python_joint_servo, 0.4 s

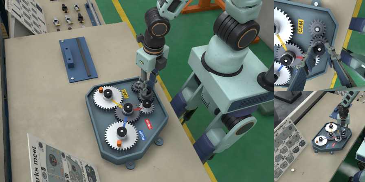R joints -9 9 -16 145 5 26 -126, 299 -32 101, 0 0 -100, -91 -42 0, 31. Torso joints 405. Base. Camera 605 551 828, -27 -60 -75, -94 34 7
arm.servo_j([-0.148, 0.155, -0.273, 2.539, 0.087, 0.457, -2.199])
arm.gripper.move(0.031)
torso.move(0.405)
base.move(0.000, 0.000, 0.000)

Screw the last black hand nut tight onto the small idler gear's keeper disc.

arm.servo_j([-0.148, 0.155, -0.273, 2.539, 0.088, 0.457, -2.200])
arm.gripper.move(0.046)
